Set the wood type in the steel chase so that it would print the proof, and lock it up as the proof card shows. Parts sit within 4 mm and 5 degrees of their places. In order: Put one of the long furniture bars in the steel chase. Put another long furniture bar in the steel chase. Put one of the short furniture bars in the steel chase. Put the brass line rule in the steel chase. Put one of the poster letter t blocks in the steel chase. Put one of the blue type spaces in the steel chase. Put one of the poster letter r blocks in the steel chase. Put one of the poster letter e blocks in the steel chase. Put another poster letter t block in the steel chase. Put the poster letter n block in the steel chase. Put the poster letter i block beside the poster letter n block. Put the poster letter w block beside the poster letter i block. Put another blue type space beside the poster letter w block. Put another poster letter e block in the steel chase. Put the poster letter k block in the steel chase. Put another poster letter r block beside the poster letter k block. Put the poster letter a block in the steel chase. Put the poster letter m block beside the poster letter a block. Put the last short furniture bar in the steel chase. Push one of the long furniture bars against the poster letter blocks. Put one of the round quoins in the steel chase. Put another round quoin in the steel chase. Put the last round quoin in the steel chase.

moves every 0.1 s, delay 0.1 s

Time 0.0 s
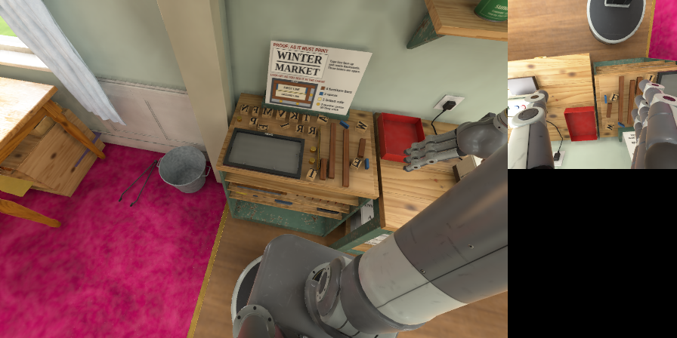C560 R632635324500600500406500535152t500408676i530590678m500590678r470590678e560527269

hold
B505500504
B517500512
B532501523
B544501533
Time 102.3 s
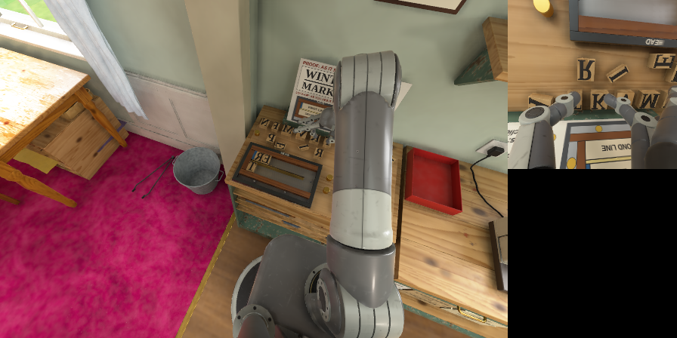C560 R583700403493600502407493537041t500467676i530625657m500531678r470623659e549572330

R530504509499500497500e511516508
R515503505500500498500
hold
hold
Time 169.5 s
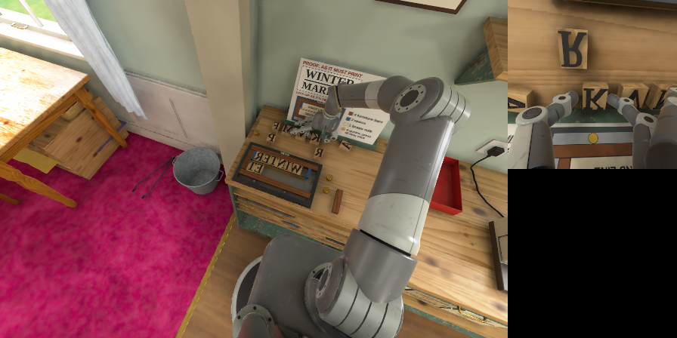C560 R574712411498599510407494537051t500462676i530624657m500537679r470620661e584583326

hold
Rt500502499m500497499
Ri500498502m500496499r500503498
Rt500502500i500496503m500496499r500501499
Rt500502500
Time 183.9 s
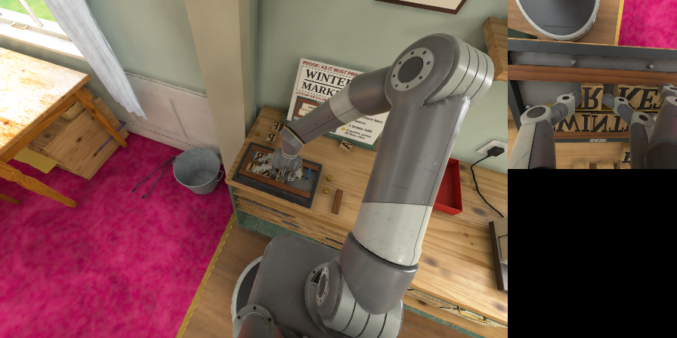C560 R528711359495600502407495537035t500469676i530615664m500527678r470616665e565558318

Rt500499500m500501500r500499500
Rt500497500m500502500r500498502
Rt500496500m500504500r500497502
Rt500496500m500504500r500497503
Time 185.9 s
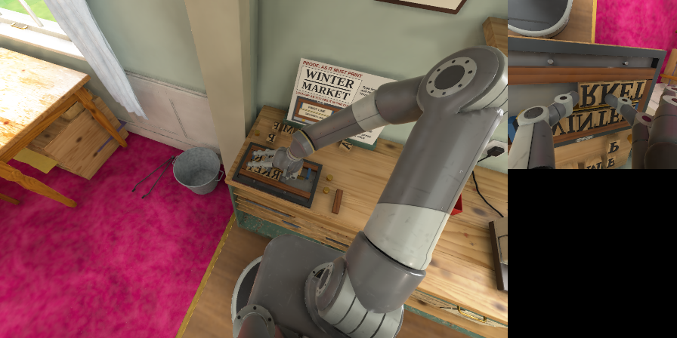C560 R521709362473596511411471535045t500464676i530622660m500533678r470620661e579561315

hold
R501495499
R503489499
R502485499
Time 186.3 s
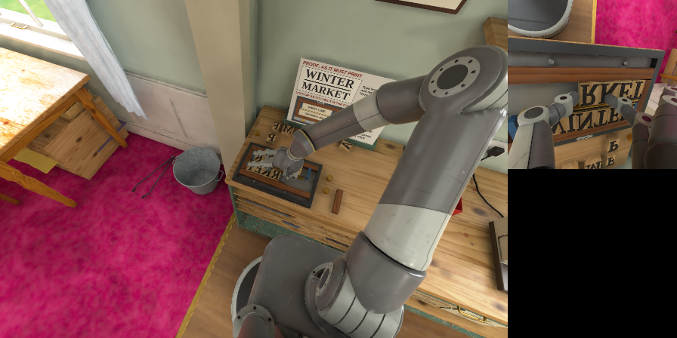C560 R522707361473596511411471535045t500465676i530622660m500533678r470620661e580559313

R502484500499502501500i500504496
R507488502498509501500
R516493504497519501500
R525495507496530502500i500503497
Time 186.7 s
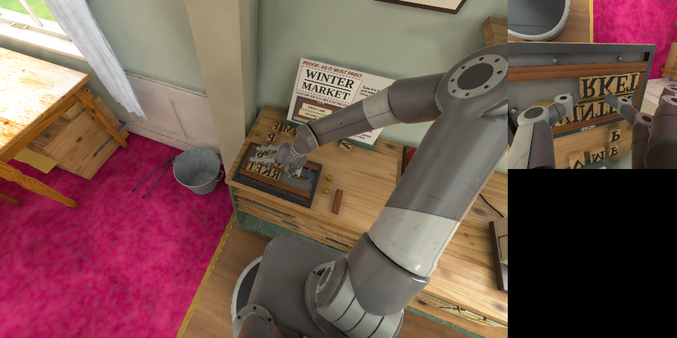C560 R525701362474596513418471549045t500465676i530622660m500533678r470620661e581555308

R533495509495539503500
R539495512495544504500
R541496514496546505500
R541497515497546506500i500503497
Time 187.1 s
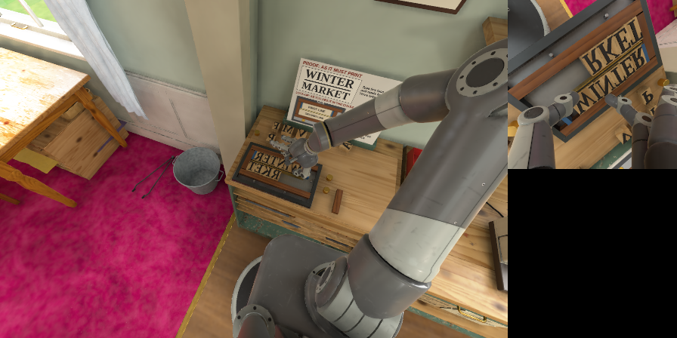C560 R542699368479595522468472591045t500465676i530621660m500533678r470620661e579550304

R541497516498546506500
R542497518500546506500
R542497519501547506500i500503497
R543498521502547506500
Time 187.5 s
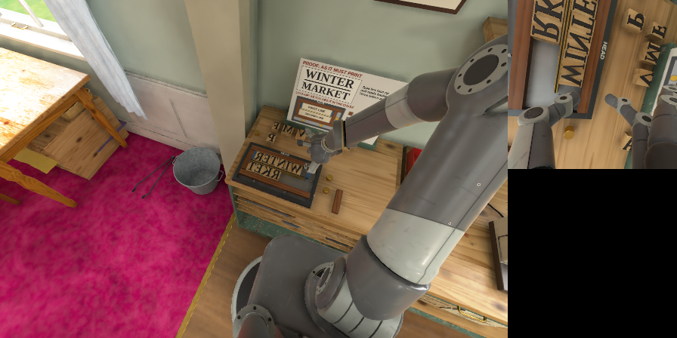C560 R561698375489594532539474588045t500465676i530620662m500533678r470620661e576548303

R543499522503546506500i500503497
R544500524504546505500i500503497
R543501525505546504500i500503497
R541501525506544502500i500503497
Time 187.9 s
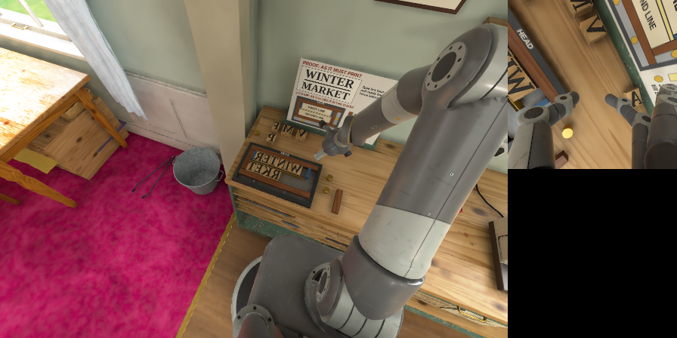C560 R581698386506592539590478538045t500465676i530617663m500533678r470620661e567550309

R539501525506541500500
R537502525506539499500
R536502525506538499500e445529530
R532502524505534498500e447535529
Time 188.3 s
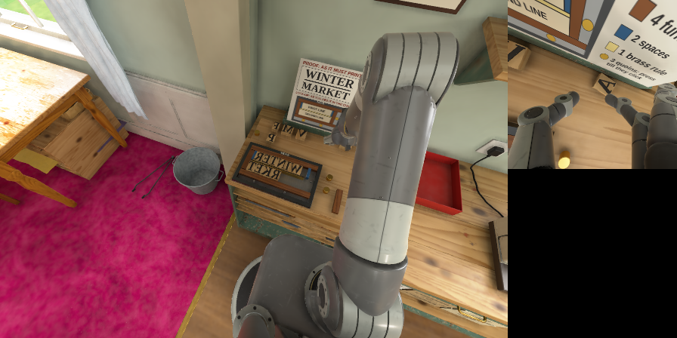C560 R599699397528589536595480477045t500465676i530616665m500533678r470620661e547558321

R527503521504527497500i500506495e453537525
R517503515503518497500e465531518
R507502507e480518509
Ri500505496e491507503
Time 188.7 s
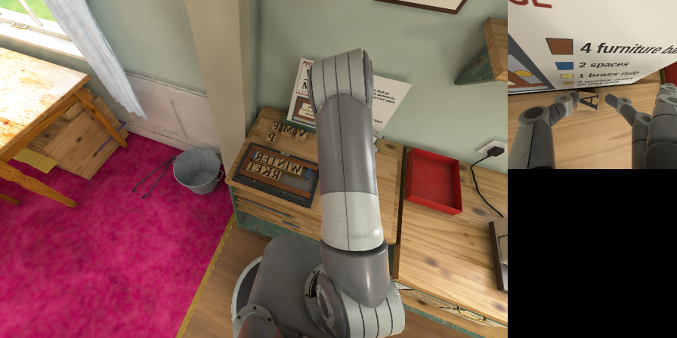C560 R607700403539587530584480449045t500465676i530618663m500533678r470620661e534570328

Ri500505496
Ri500505496
Ri500504496
R500501500i500503497
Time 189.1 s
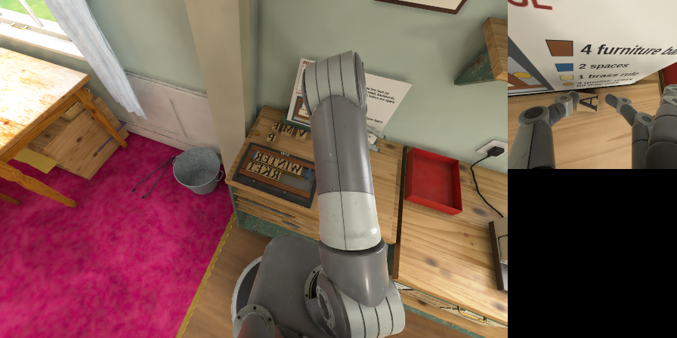C560 R607700403540587530584479450045t500465676i530623659m500533678r470620661e533571329

R500508500
R499517501
R499519501
R499517500
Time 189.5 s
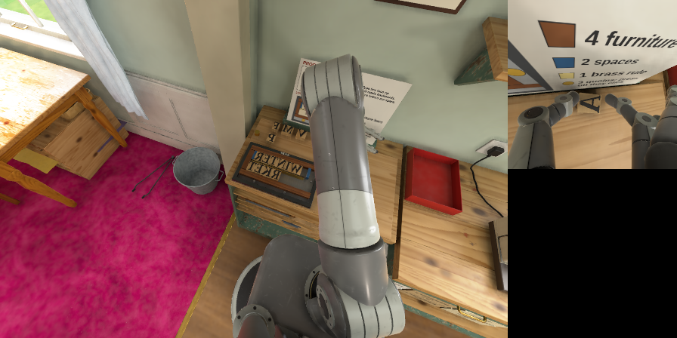C560 R607707403540587530584479450045t500465676i530624657m500533678r470620661e534574331

R500512499
R501508499
R501504498
R503501495
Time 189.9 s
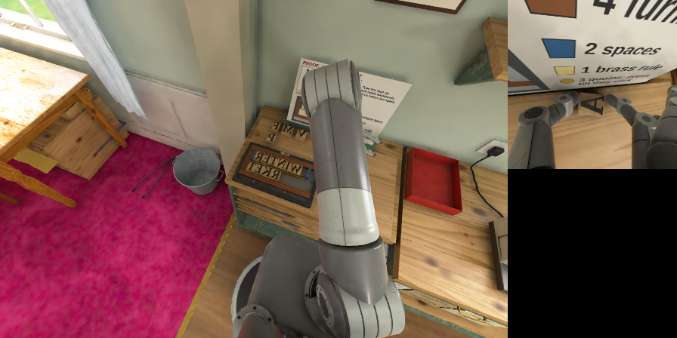C560 R607710403540587530584479450045t500465676i530624657m500533678r470620661e535577332

R506499491
R509500488
R510500487
R509500487
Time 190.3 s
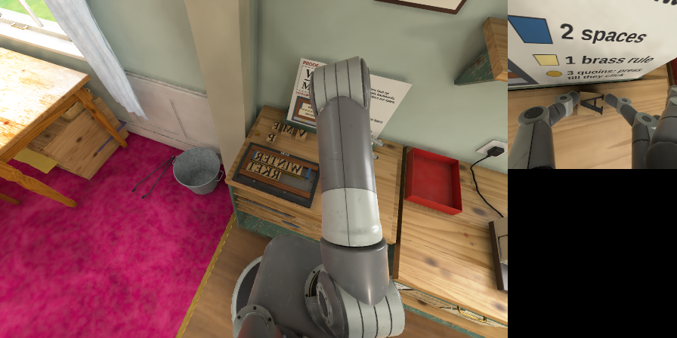C560 R610710398540586531584479450045t500465676i530624657m500533678r470620661e539574331

R510500487
R510500486
R510500487
R509499488
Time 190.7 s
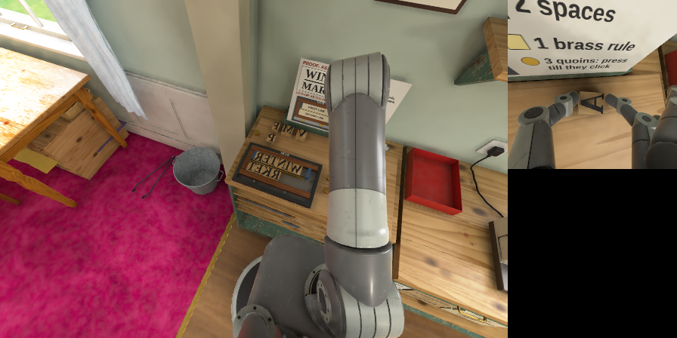C560 R615710392540586531584479450045t500465676i530624657m500533678r470620661e545571329

R507500490
R506499493
R502498497
R500495500
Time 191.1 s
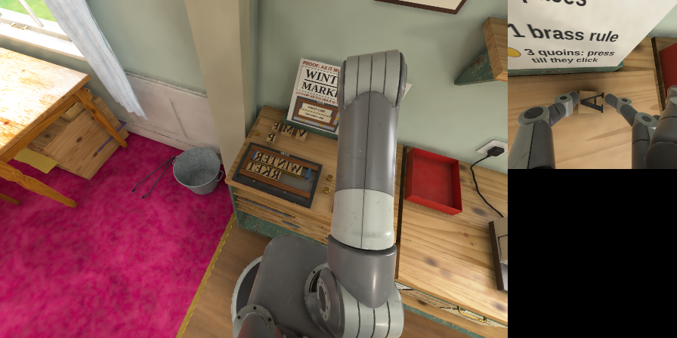C560 R617709389540587531584479450045t500465676i530624657m500533678r470620661e549569328

R499491501
R499487499t500498500m500502500
R498490493498506502500
R495495487496514504500
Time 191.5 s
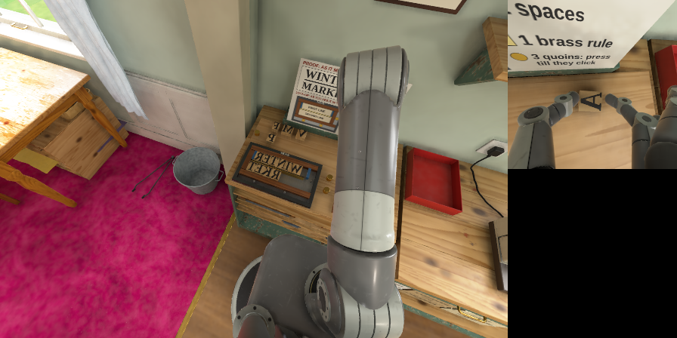C560 R616705388540587528583480447047t500464676i530625657m500534678r470620661e545566327

R492498483494524507500e460516508
R491496482493531509500e462522509
R494496483493535511500e476523510
R496496487495538513500
